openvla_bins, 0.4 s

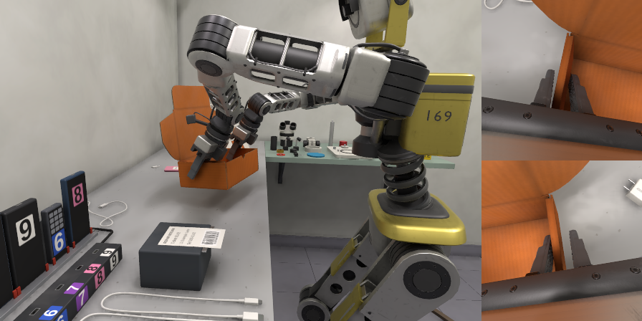R -31 -18 1099, -45 79 42, 37 -26 89, 25. L -131 37 893, -49 80 34, 40 -13 91, 24. Base. Camera 354, 2 -97 -23

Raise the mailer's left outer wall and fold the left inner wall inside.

149 95 74 128 128 128 57 104 132 74 127 128 128 55 128 128 128
